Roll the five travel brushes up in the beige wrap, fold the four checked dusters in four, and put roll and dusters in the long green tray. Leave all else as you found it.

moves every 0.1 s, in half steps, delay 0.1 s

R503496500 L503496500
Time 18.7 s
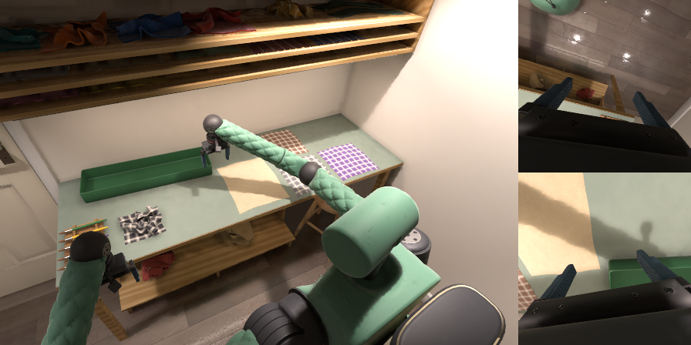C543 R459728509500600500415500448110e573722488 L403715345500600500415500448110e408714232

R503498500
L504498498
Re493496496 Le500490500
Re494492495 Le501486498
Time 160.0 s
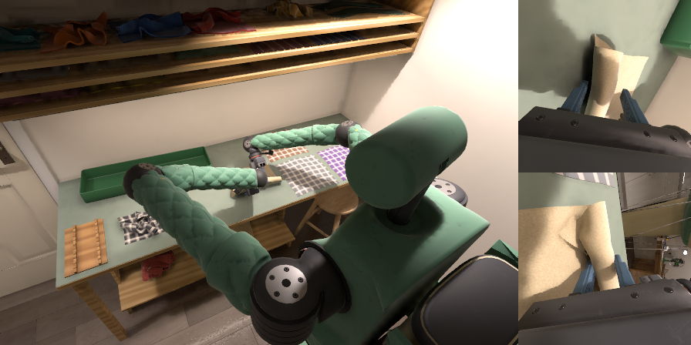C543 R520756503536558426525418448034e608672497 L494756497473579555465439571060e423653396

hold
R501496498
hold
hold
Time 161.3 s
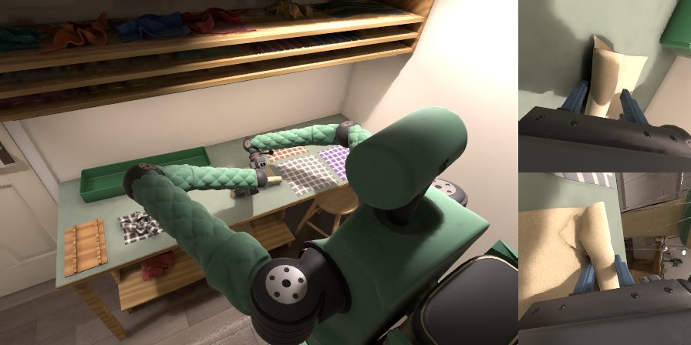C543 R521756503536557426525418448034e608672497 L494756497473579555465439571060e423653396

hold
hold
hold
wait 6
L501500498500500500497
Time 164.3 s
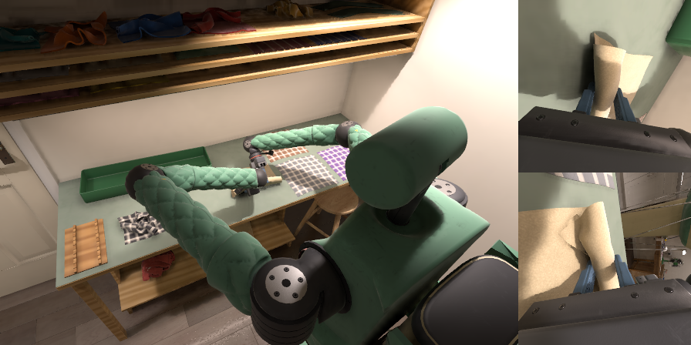C543 R521756503536557426525418448034e608672497 L495758498474581553464441572030e424654396

L500498497500500500497
hold
L500498497500500500497
hold
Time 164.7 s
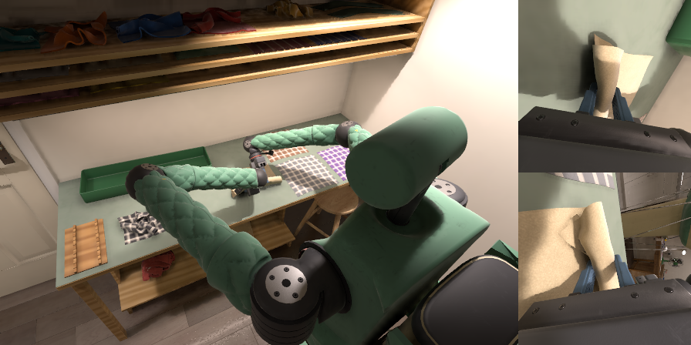C543 R521756503536557426525418448034e608672497 L495758498474581553464441573025e424654397

L500496497500500500497
hold
hold
hold
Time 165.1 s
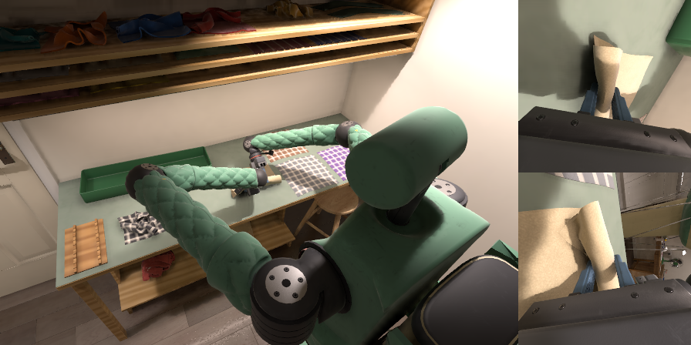C543 R521756503536557426526418448034e608672497 L495758498474581553465441573024e424654397

hold
R500494494500500500503
R501490493500500500519
R501488493
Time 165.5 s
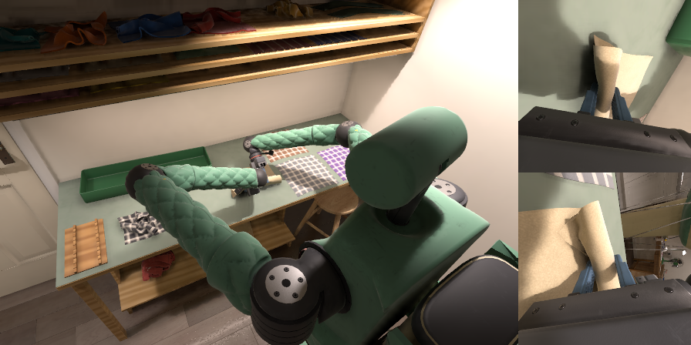C543 R521755503536557426526418449046e608672497 L495758498474581553465441573024e424654396

R504494495502500501503 L500498497498500499500
R503496500512500505500e497492500 L501500496490500494500
R503498505522500511500 L501498496479500490500
R508498509528500513500 L502496494474500488500
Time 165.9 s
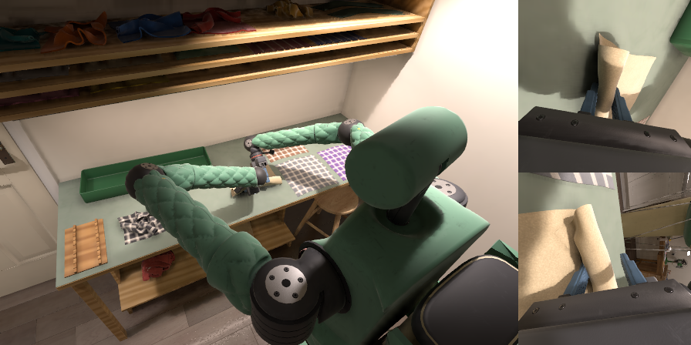C543 R521755503534563430528422444055e611670498 L495759497477585548463447576024e424653397

R514500512530500515504 L502496494472500487500e509492511
R512500513530500515500 L501496493473500485500
R508500512530500515500e529482503 L500496494472500484500
R505500510531500516500e529480503 L501498493470500485500
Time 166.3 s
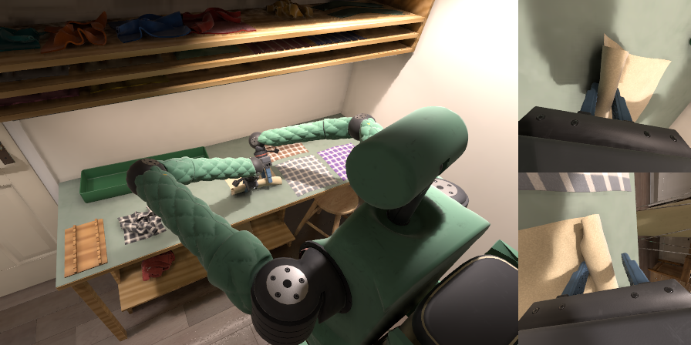C543 R524755506526580446536440428059e621664500 L496759497486595529459468585024e425650398

R502500507530500515500e521486503 L502498494472500487500
R502500504530502515500 L502498494470498485500
R499502502530500515504 L501498493470498485500
R500500503530500515500 L502496491470500485500e521530515
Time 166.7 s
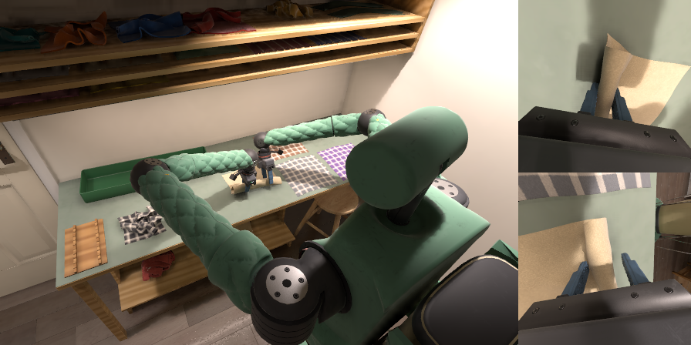C543 R524756507518591463540459418059e630658500 L496759496495599510456489589024e427651400

R497498503530500515500 L504494493472500484500e524530518
R499498502530500515500 L502496494472500484500e527532521
R497498500530500515500e516492500 L501496493470500485500
R499498502530500515500 L502494491472500487500
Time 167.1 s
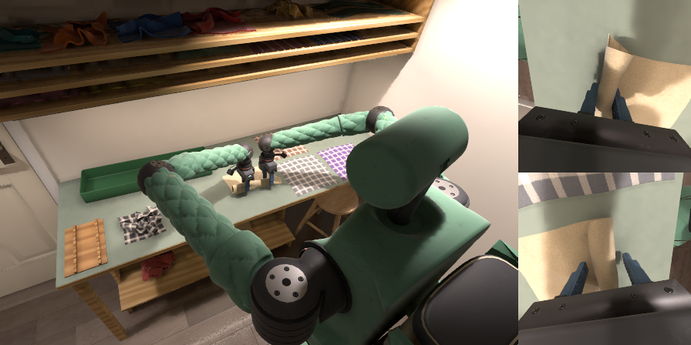C543 R524757509506599487544486411063e637655500 L496759495508598485457517588024e430655402

R496494502531500516500 L502492494473500485500
R498498499530500515500 L501494493473500485500
R497496500530500515500 L502496491472500487500
R496496499530500515500 L502494494472500487500
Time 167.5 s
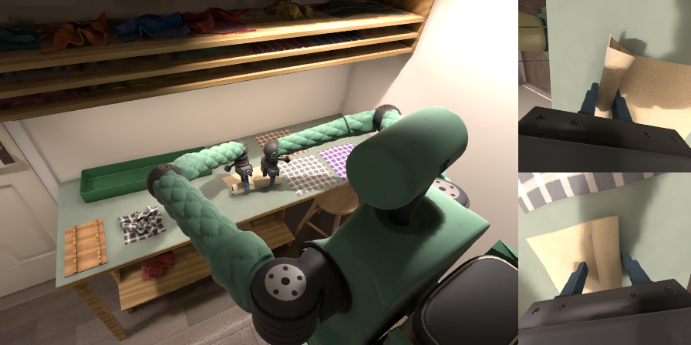C543 R524757510495599510544512411063e643653500 L497758494518592464460540582024e434661405

R496496499530500515500e503506500 L502494494472500487500e552536531
R494496500530500515500 L502492494472500487500
R491494498530500515497 L500490494470500485500
R490496497530500515500 L501494493470502485500
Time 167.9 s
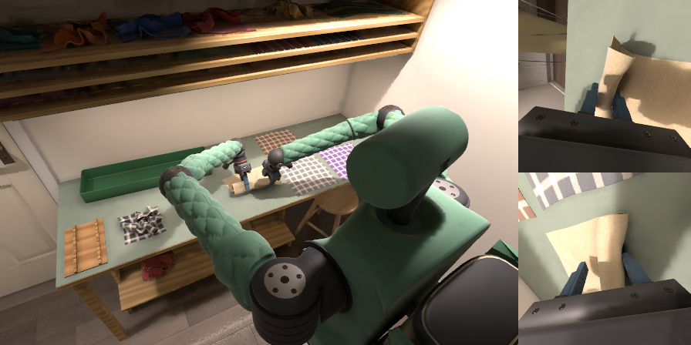C543 R522756510484593532541536416064e646653499 L497757493527579445465561571024e442667410

R489494498530500515500 L501492493472502487500
R489492498532500515500 L502492494470500485500e575540533
R490492497528500513500 L501492493475500486500e572536536
R493494496516500509500 L501492493485502493500
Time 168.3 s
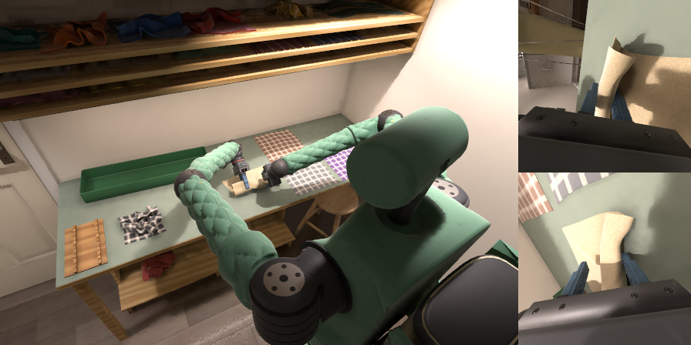C543 R520756510474581552536558427061e648658499 L498756493535561429473579555024e452674414

L501496496494500498500
L498496496498500499500
hold
hold
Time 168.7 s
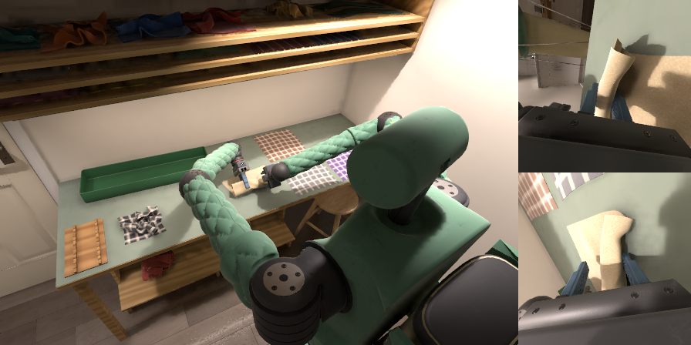C543 R519755510472578556535562430061e648660498 L498755492536557426475582551024e455676416

hold
hold
R501500498491500495500
R503506497481500489500e482484506
R501506498476500488500
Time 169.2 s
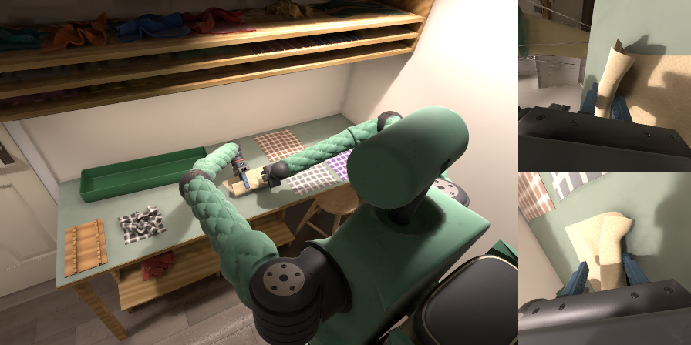C543 R520756510474581552536558427061e648659498 L498756492536557426475582551024e455676416

R501506498476500488500
R503506497476500488500
R502506494474500488497
R501506493474500488500
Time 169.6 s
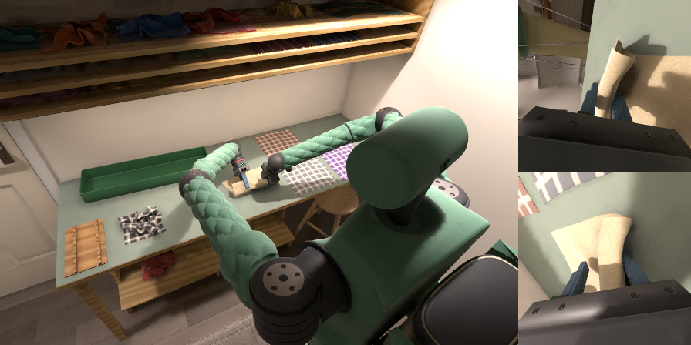C543 R520758510482592536541540418061e645655499 L498756492536557426475582551024e455676416

R500504494478500489500e470496504
R501500496488500492497
R501498496
R500500497498500499497
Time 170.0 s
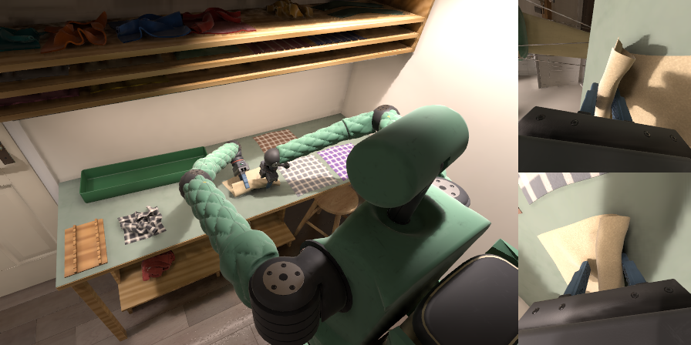C543 R520760509489597523543526413055e642653500 L497756492536557426475582551024e455676416

hold
R501498498500500500497
hold
R500498497500500500497
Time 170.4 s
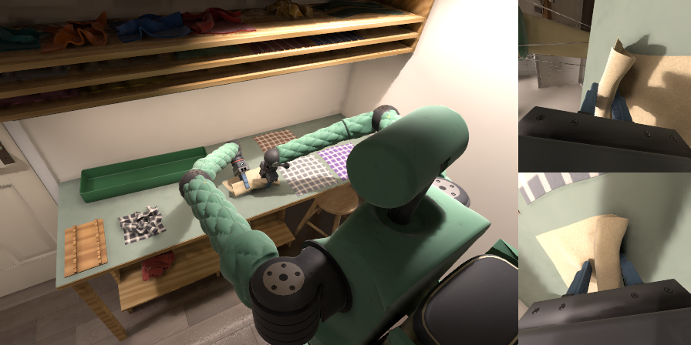C543 R521760509489597523543525413049e642653500 L498756492536557426475582551024e455676416

hold
R500496497502500501497
hold
hold
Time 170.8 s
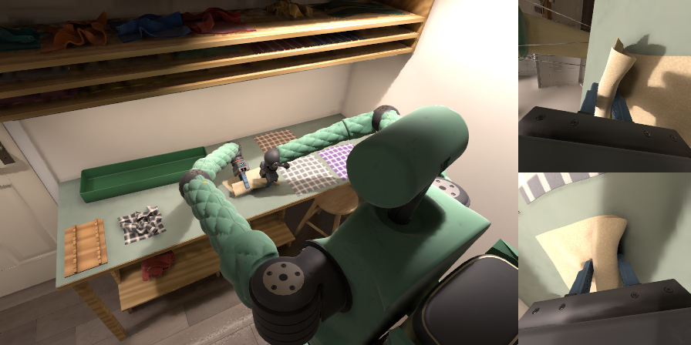C543 R520760509488597523543526413043e642653500 L498756492536557426475582551024e455676416

hold
R498498499500500500497
hold
R500498497501500498497
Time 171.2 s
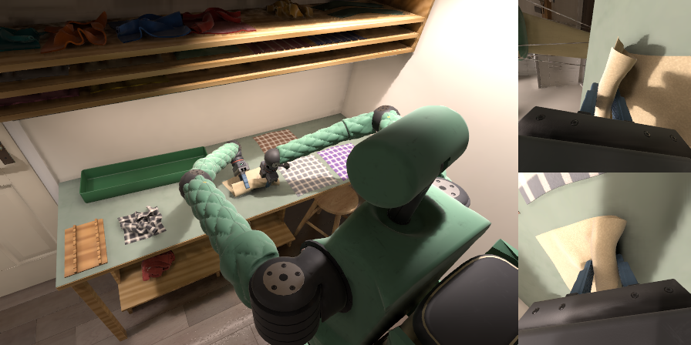C543 R520760509488597523543526413040e642654500 L498756492536557426475582551024e455676416

hold
R500496497500500500497
hold
hold
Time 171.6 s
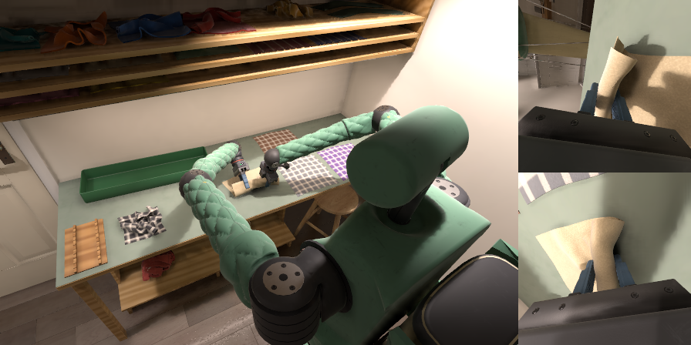C543 R520760509488597523543526413034e642653500 L498756492536557426475582551024e455676416

hold
R500498497500500500497
hold
R500498497500500500497
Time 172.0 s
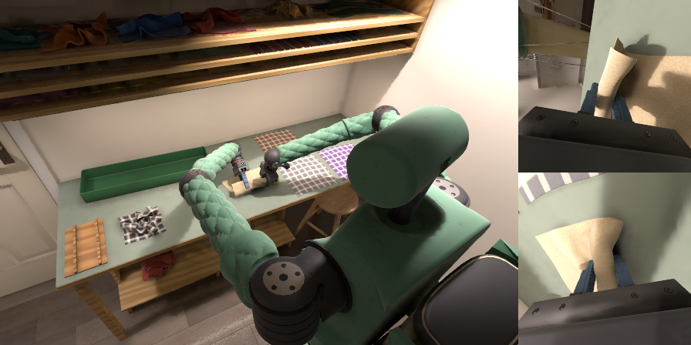C543 R520760509488597523543526413032e642654500 L498756492536557426475582551024e455676416

hold
R500496497501500498497
hold
R498498496500500500497
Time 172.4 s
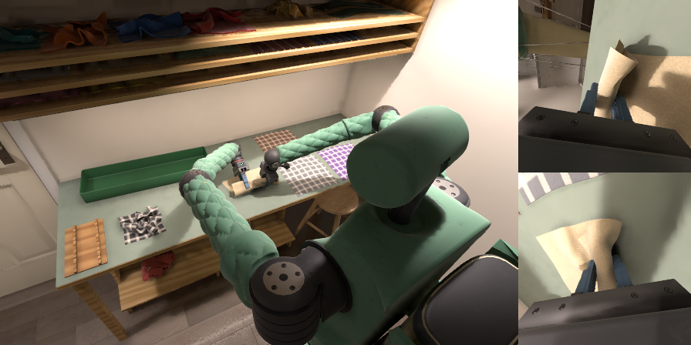C543 R521760509489597523542526413029e642654500 L498756492536557426475582551025e455676416

hold
R500496497500500500497
hold
hold
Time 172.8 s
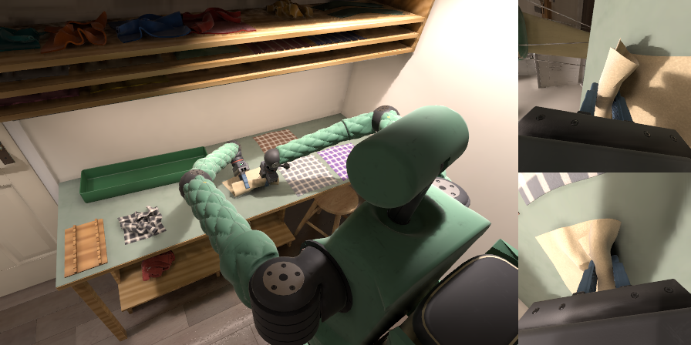C543 R521760509489597523542526413026e642654500 L498756492536557426475582551024e455676416

R498498499
hold
R500496497497500497500 L501494496501500498513
R500492494487500494500 L502492494
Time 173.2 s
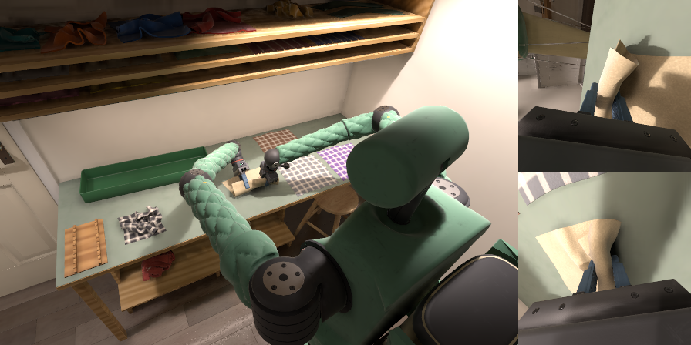C543 R520760509489597523542526413026e642654500 L497756492536557426474582551025e455676416

R500490494481498492500 L501490493500502500529
R500490494479498490497 L501492493
R502492494479500487500 L500494494507500504500
R501494493479500487500 L495498496521500510503
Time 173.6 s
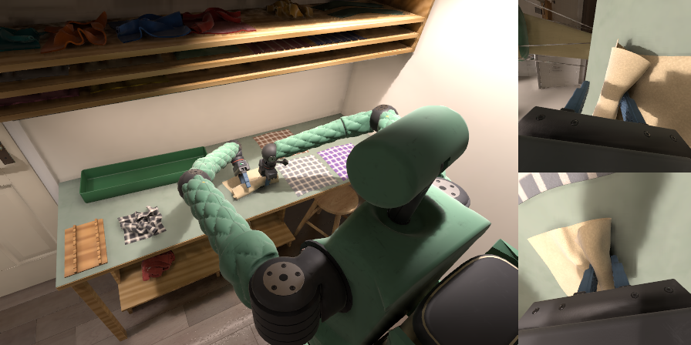C543 R521759509495600509544510411024e640653500 L498754492536558426475582552054e454675416

R501494493478500489500e469506502 L490502497528500513505
R502494494478500489500 L487504497530500515500
R502492494478500489500 L487502500531500516500
R501494493478500489500 L487502500532500515500e472474487
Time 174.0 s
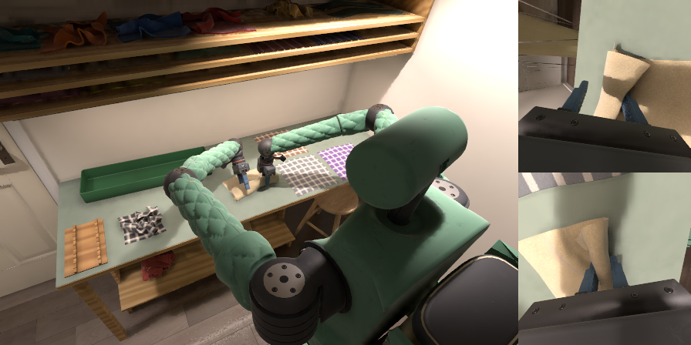C543 R521758508504600492544491411021e636653501 L496756492529575440467566567059e445670411

R501496496478500489500 L489502501531500513504
R501494496478500489500 L490500502531500513500
R501494496478500489500 L493500502531498516500
R501494496478500489500 L496500502531498516500
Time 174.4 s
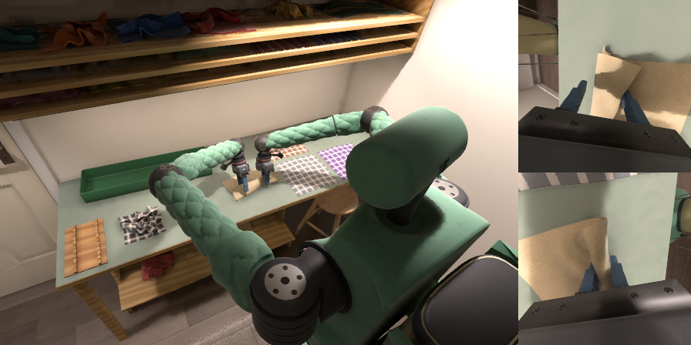C543 R521758507512596475543472414021e631655501 L494757493520590460461545581063e435662406

R501494493479500487500 L499500502530500515500e487482491
R502494494479500487500 L497498503530500515500
R501494496479500490500 L497498500530500515503
R501494496479500490500e453520497 L497498500531500516500
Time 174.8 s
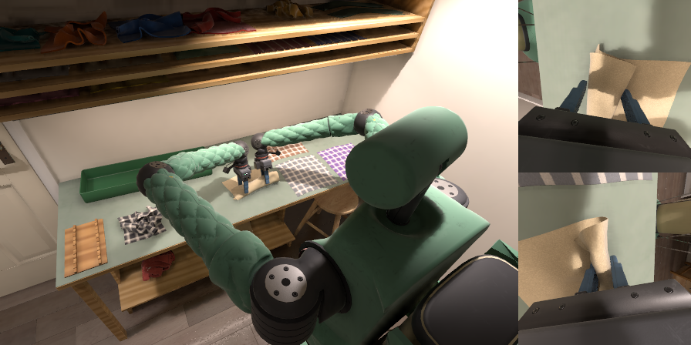C543 R522757507520589459539455420021e626659500 L493757493509598482457520588063e429656402

R501492496478500489500 L499498502531500516500
R500492494478500489500 L497498503531500513500e496484499
R501494496478500489500 L499496504531500513500
R503494497479500487500 L503496503530500515500
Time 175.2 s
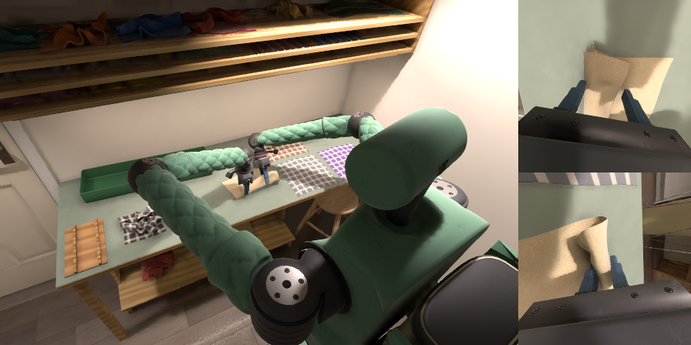C543 R522757506527579445535439429021e619662500 L493758494498600505456494590066e426650399

R501492496479500487500 L505496504531500516500
R500492494478500489500 L505498504531500516500
R500494494478500489500e446530486 L505498504530500515500
R501494496478500489500 L505496504530500515500
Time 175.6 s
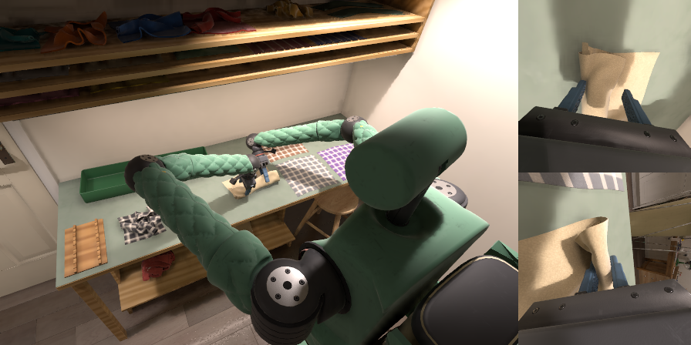C543 R522756506533566432529425441021e613667499 L494757496486595528458469585066e424646398

R501492496484500491500 L502494501524500512500
hold
L501496498
hold
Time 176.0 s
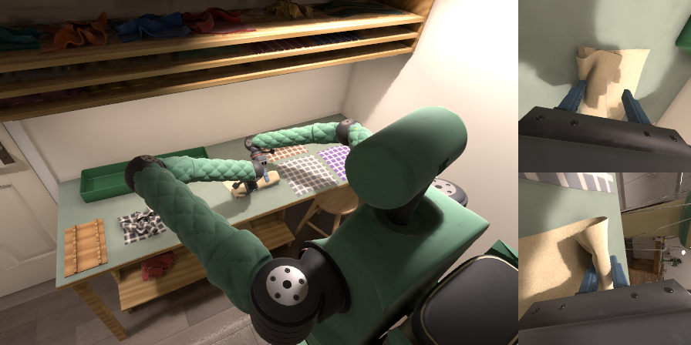C543 R522755505536557426525418449021e608670497 L494757497480589540461455580066e424647398

hold
hold
hold
hold
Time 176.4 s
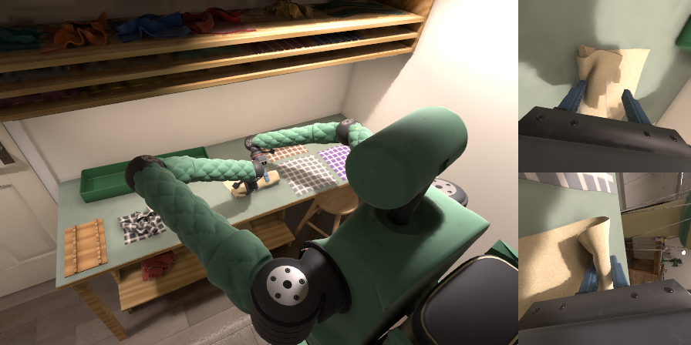C543 R522755505536557426525418448021e608670498 L494757497480589540461455580066e424647398

hold
hold
hold
hold
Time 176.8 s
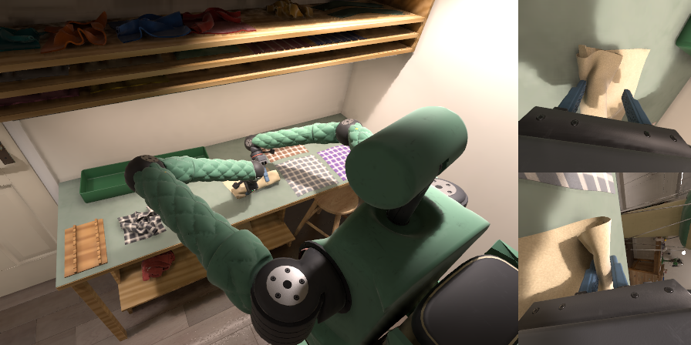C543 R522755505536557426525418448021e608670498 L494757497480589540461455580066e424647398

hold
hold
hold
hold
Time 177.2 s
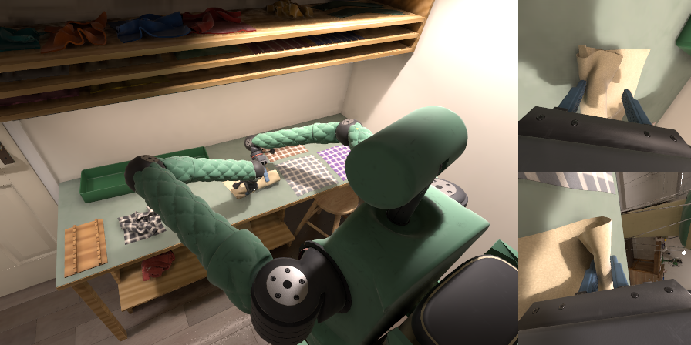C543 R522755505536557426525418448021e608670498 L494757497480589540461455580066e424647398

hold
R497500500 L500494497498500499500
R495506503 L501492496497500497504
R496506505 L501490493494500498500
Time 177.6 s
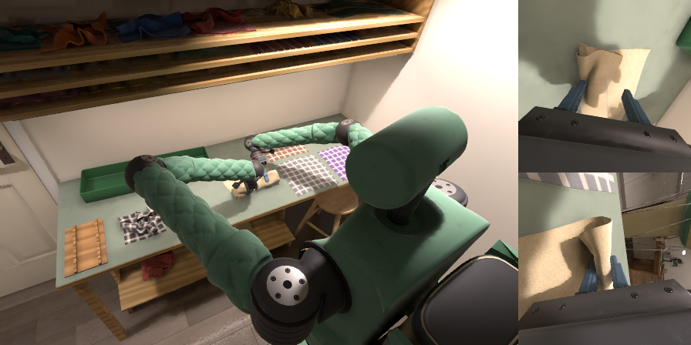C543 R522756506536557426525418448021e608670497 L494757497480590539460456581066e424646398

R497504503500500500508 L501488493493500496504
L501486496491500495500
R500494494500500500511 L500486494487500494500
R502490494 L498486496484500491500
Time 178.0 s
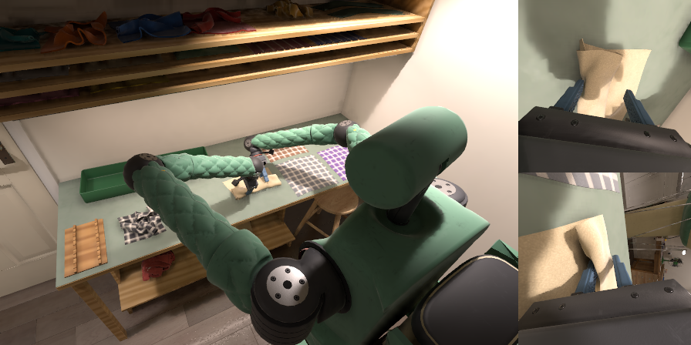C543 R521757507536557426525418449036e606671497 L495755496483593533459463583073e424645398

R501492496502498501509 L497488497484500491505e506502505
R496486502509498505500 L497488497484500491500e508502509
R494490510519500508508e500488503 L497488500484500491500e508506512
R491486516525502511500e506478505 L498492499484500491500e510514506
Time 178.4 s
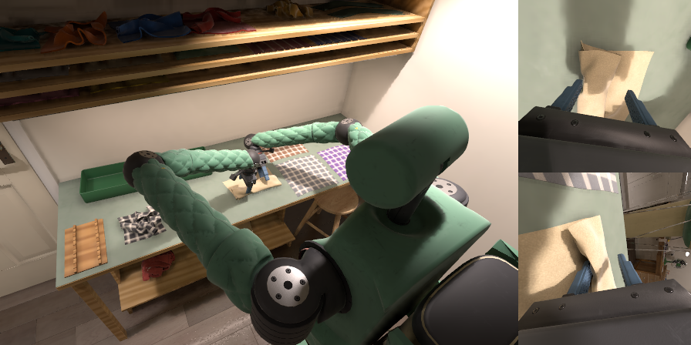C543 R521755507535561429528421445053e608669497 L494753496489597521457476587078e425643398

R489482522530500515505e506470505 L498488499485500493503
R492486512530500515500e513476506 L500496494488500495500
R495486506530500515505 L500496497493500496500
R496486505530500515500 L498496499494500495500
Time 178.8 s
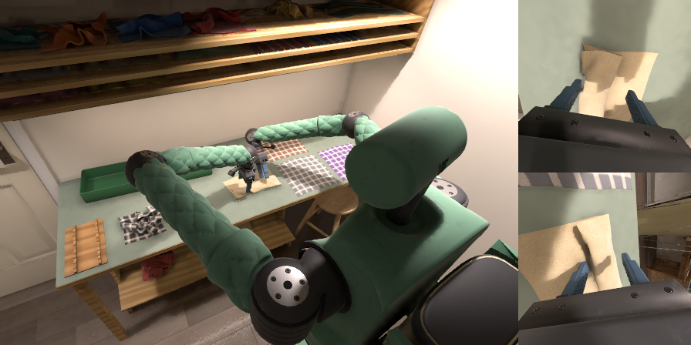C543 R519753511527578444534438430065e614661500 L494752496494599511456487589081e425643399

R497490503530500515504 L500496497493500496503
R497492503528500513500 L498498499494500498500
R497494503530500515505e516482503 L498498499494500498500
R497496503530500515500 L498498499494500498500
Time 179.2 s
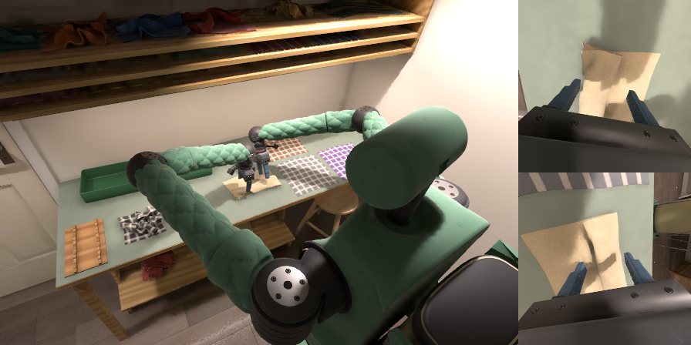C543 R519751512518591463540459418074e622656501 L494752496497600506456493589084e426644399

R500496500530500515505 L500496497495500496500
R504498493527500515500 L498496499497500497500
R506496490527500515505 L498496499496500499500
R508496491530500515500 L501498498496500499500
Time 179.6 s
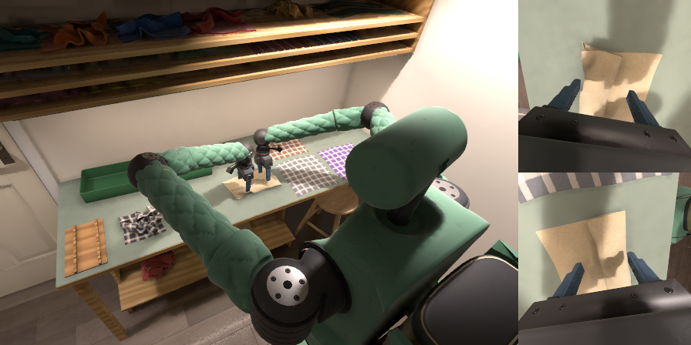C543 R519751512508598484544482412084e631651501 L494752496499600502456497590084e426645400

R508498491528500513500e518490500 L501498498497500497500
R504498493516500509500e503498500 Le509512508
L497496497498500499500
L498496499
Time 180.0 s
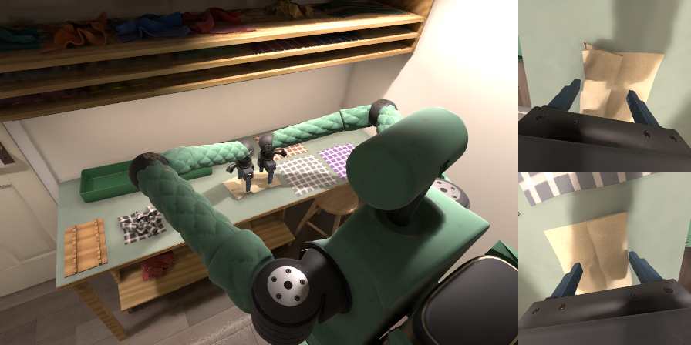C543 R520751511500600500544500410084e637647501 L494751496500600500456500590084e427646400

R500498497
R500496497500500500479 L500498497500500500479
R502496491 L504498493
R505498485500500500460 L506500490502500501460
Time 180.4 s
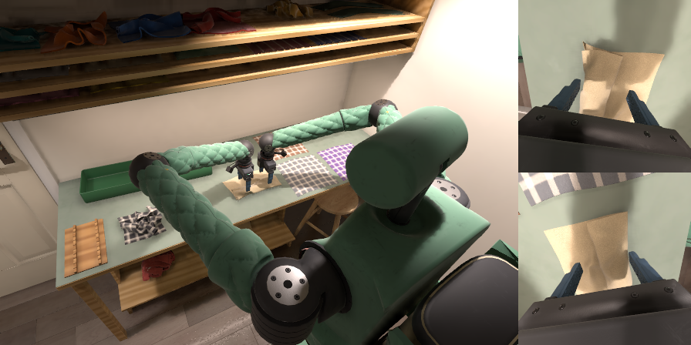C543 R520751511500600500544500410084e637647501 L494752496500600499456501590084e427646400

R506500481500500500461 L509500487502500501460
R505502478501500498462 L510500485500500500460
R505504478 L511502484500500500477
R507504480500500500479 L510504485500500500477
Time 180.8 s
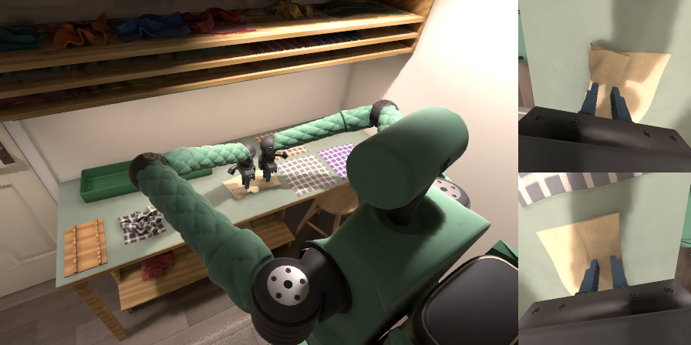C543 R522752507500600500544500410021e638648501 L496752494500600500456500590021e427646400

R506504481 L507504485
R505504485 L506504487
R505506488 L505508488
R505510488 L503512490
